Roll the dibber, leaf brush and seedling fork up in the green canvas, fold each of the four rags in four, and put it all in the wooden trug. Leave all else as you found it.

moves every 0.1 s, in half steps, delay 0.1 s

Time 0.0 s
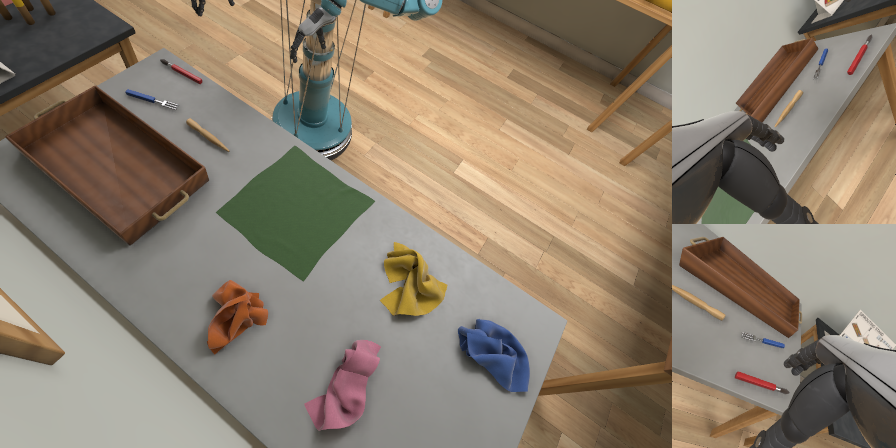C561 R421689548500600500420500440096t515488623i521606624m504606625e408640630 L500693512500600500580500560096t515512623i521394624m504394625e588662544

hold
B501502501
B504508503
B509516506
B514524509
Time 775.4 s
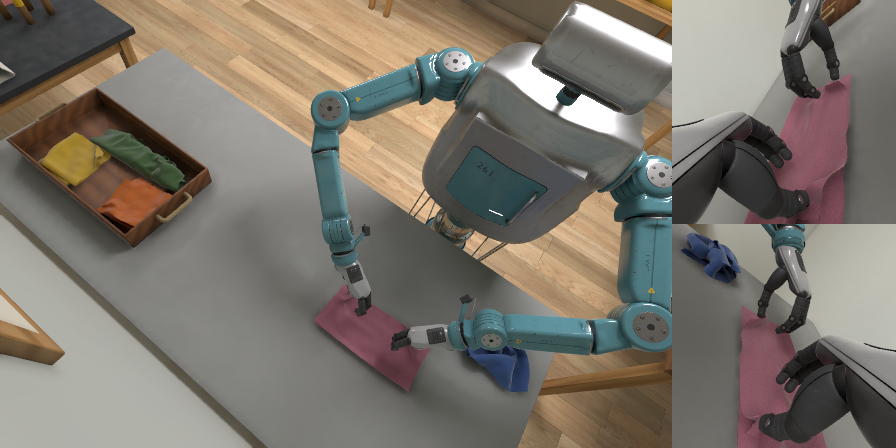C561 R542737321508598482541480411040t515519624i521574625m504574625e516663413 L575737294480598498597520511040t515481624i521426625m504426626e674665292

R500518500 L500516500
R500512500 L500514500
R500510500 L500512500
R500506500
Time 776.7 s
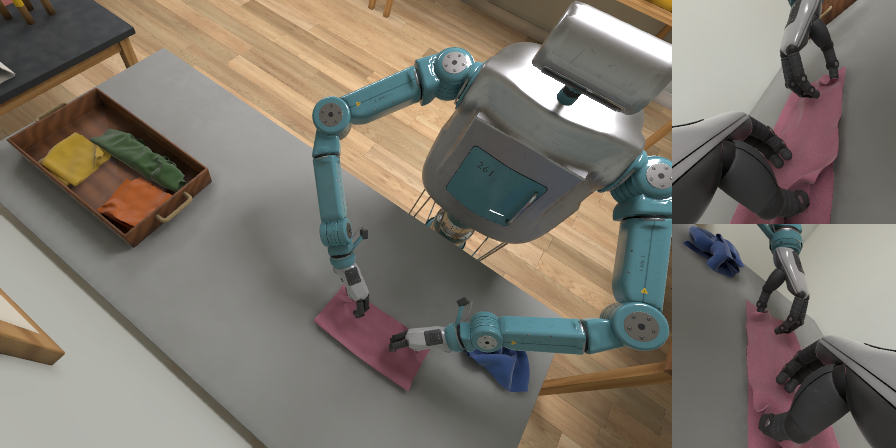C561 R542741321509598481541479411040t515519624i521574625m504574625e517667414 L575742294479598497597521511040t515481624i521426625m504426626e673669294

L503502500
R498502504t501500500 L506502501
R498502504t501499500 L507502500
R495502506 L510504500
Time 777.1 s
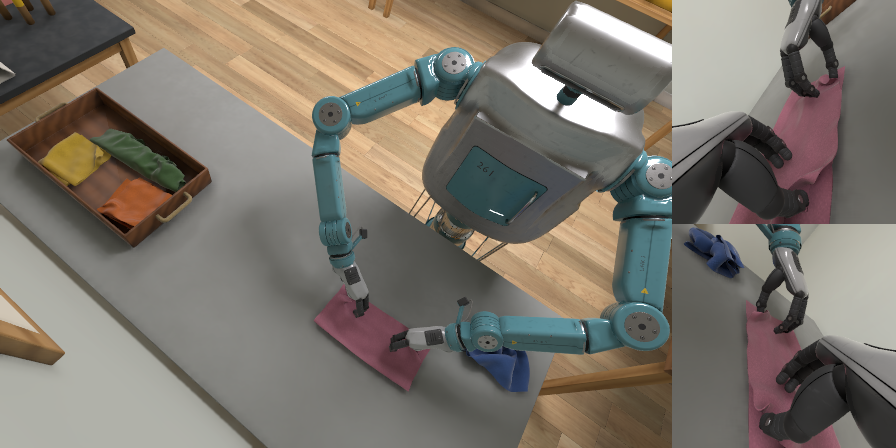C561 R542741322509598481541479411039t515521624i521574625m504574625e517667414 L575742294479598497597521511039t515480624i521426625m504426626e674669294

R494502509t500497500 L513504498
R493504510 L516504498
R493504510 L518504497
R491504511 L520504498t500503501
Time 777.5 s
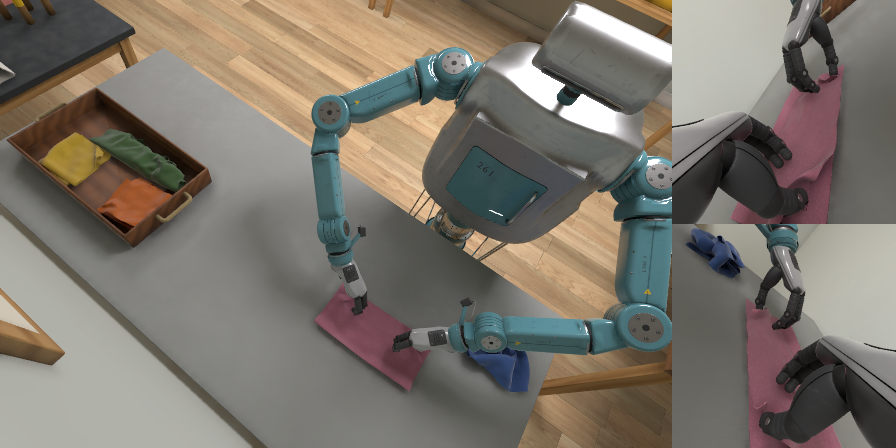C561 R541742323509598481541479411038t516521624i521574625m504574625e517667416 L578742294479598497597521511038t515479624i521426625m504426626e676669293

R491504511t499495501 L522506496t500504501
R491504511t499494501 L522506496t500505501
R493504510 L519508496t500506501
R493504510t499493501 L519508496t500507501
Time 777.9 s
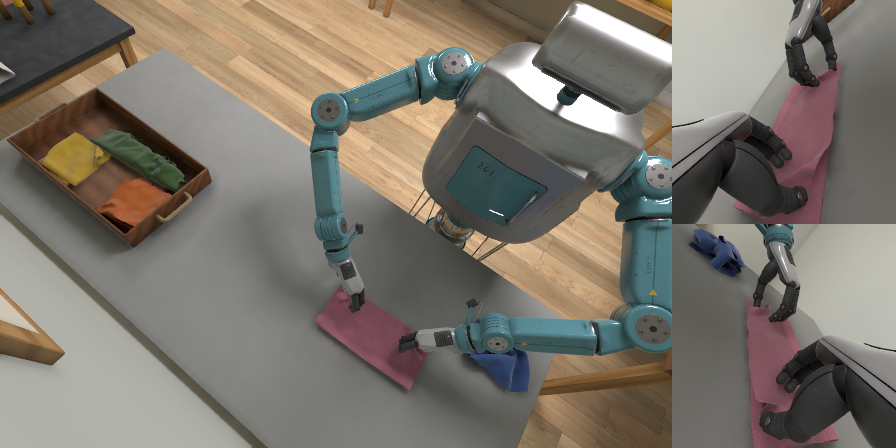C561 R539742325509598481541479411038t516522624i521574625m504574625e517668418 L581742294479598497597521511036t515477624i521426625m504426626e680669293

R494506509 L515508497t500509501
L510506497t499510501
Rt498493501 Lt499511501
Rt498492501
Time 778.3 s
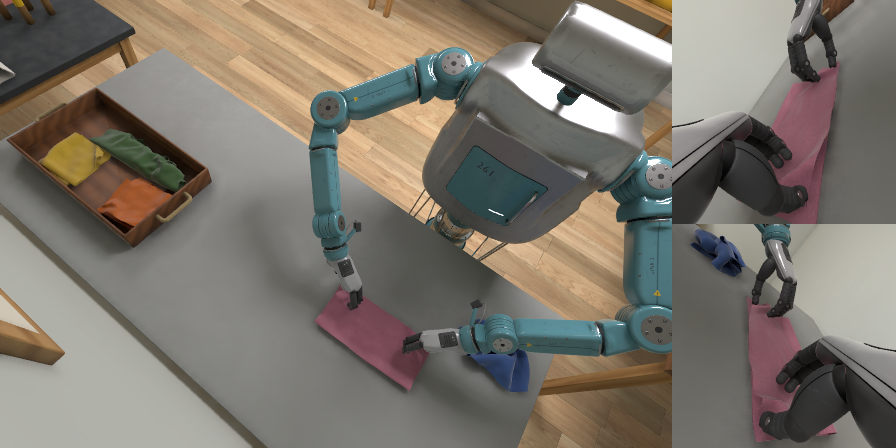C561 R538742327509598481541479411038t516522624i521574625m504574625e516668420 L584742293479598497597521511036t516477624i521426625m504426626e682669293

Rt498491501 Lt499511501
R498504501t498489501i500502500m500502500 Lt498511500
R498496501501500502500t498487501i500503500m500503500 L505498496499500496500t498511500
R500486503504500502500t498486501 L506488498500500493500t498511500
R500474503505498504500 L506474498500500493500
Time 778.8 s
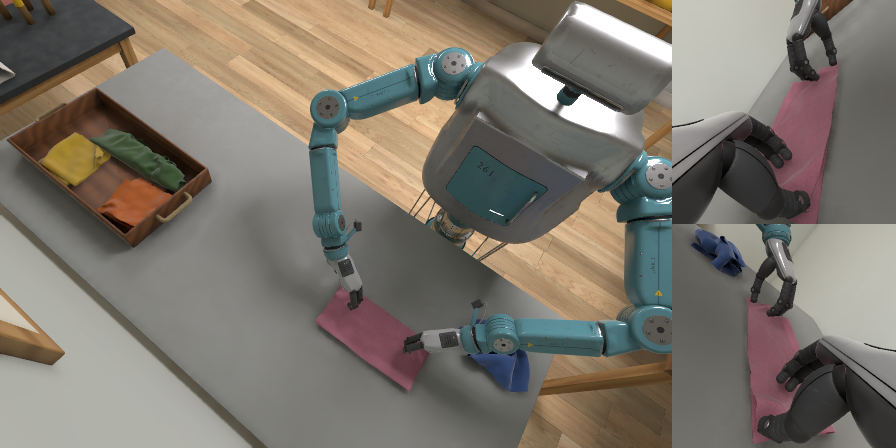C561 R538741327509598482541480411047t514514625i521577625m504576625e516667420 L585741293481598497597519511044t515485624i521426625m504426626e682668293

R500462500506498505500t500500499 L504464499501500492500t500498500
R500460500508498504500t501506499 L506460498501500492500t501493500
R502462499508496504500t501508499 L504460499501500492500
R500466500508496504500t501505500 L504466499501500492500t500495500
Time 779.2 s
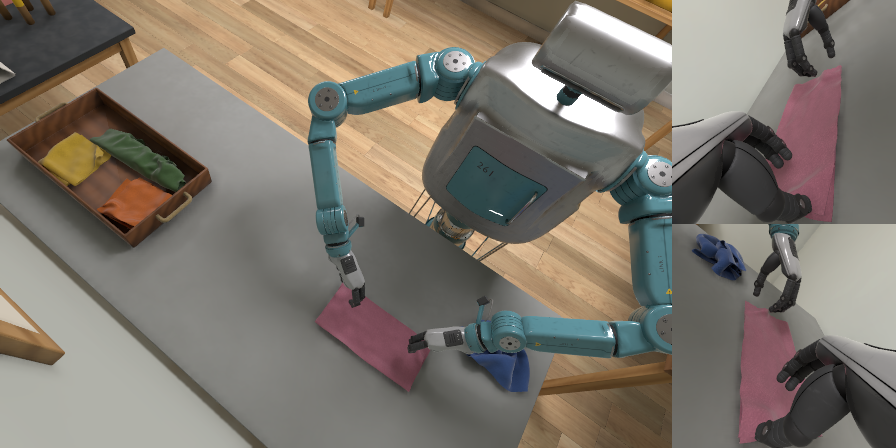C561 R538734327506599487542485411050t514512625i521577625m504577625e514661419 L586734293486599498598514511044t515485624i521426625m504426626e682661290

R500470500507498503500 L504470499503500493500
R500482500 L503482500
Re498488494 Lt500499500
L500500500499500498500
